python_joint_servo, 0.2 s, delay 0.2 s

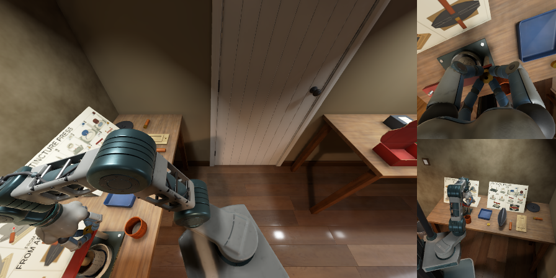R joints -40 -32 14 101 -1 64 165, 295 466 146, -1 0 -100, -2 -100 0, 21, tips 0 -21 157, 20 0 157, 0 20 157, -20 0 157. Torso joints 542. Base. Camera 13 130 715, 63 -30 -72, -42 -91 0
arm.servo_j([-0.703, -0.567, 0.251, 1.765, -0.017, 1.125, 2.873])
arm.gripper.move(0.021)
arm.move_thumb(0.000, -0.021, 0.157)
arm.move_index(0.020, 0.000, 0.157)
arm.move_middle(0.000, 0.020, 0.157)
arm.move_ring(-0.020, 0.000, 0.157)
torso.move(0.542)
base.move(0.000, 0.000, 0.000)

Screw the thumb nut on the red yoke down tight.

arm.servo_j([-0.654, -0.633, 0.269, 1.734, -0.018, 1.141, 2.678])
arm.gripper.move(0.027)
arm.move_thumb(0.000, -0.024, 0.157)
arm.move_index(0.024, 0.000, 0.157)
arm.move_middle(0.000, 0.023, 0.157)
arm.move_ring(-0.024, 0.000, 0.157)
